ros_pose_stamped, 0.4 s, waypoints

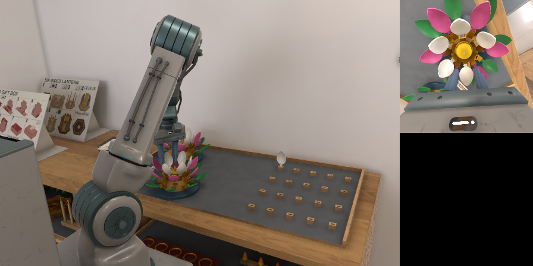R 498 172 97, 1 7 -100, -88 47 3, 36. Base. Camera -364 -496 568, 80 50 -33, 51 -86 -5
pose: {position: {x: 0.4984, y: 0.1724, z: 0.0965}, orientation: {x: -0.513, y: 0.858, z: 0.028, w: 0.022}}
gripper: {position: 0.0365}
base: {forward: 0.0000, left: 0.0000, turn_left: 0.000}

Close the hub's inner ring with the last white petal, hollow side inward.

pose: {position: {x: 0.5023, y: 0.1635, z: 0.1494}, orientation: {x: -0.505, y: 0.862, z: 0.027, w: 0.023}}
